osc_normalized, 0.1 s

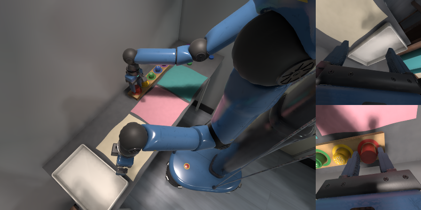R 561 79 60, 0 0 -100, 0 100 0, 46. L 311 444 158, 27 19 -95, -56 83 0, 94. Base. Camera 107 490 748, 33 -46 -83, -82 -58 -1

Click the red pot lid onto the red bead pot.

[0.000, -0.001, 0.006, 0.000, 0.000, 0.000, -0.10, 0.000, 0.000, 0.000, 0.000, 0.000, 0.000, -1.00, 0.000, 0.000, 0.000]
